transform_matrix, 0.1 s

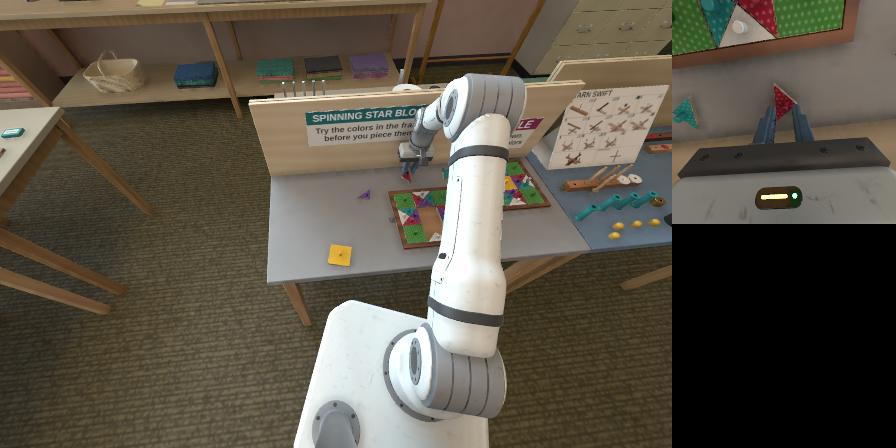R 716 78 41, 8 3 -100, -31 95 0, 22. Base. Camera -10 168 736, 52 14 -84, 25 -97 0
matrix: -0.947 -0.310 0.084 0.716 -0.309 0.951 0.029 0.078 -0.089 0.002 -0.996 0.041; gripper: 0.022
base: 0.000 0.000 0.000

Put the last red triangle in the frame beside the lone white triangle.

matrix: -0.947 -0.310 0.084 0.717 -0.309 0.951 0.029 0.079 -0.088 0.002 -0.996 0.027
base: 0.000 0.000 0.001
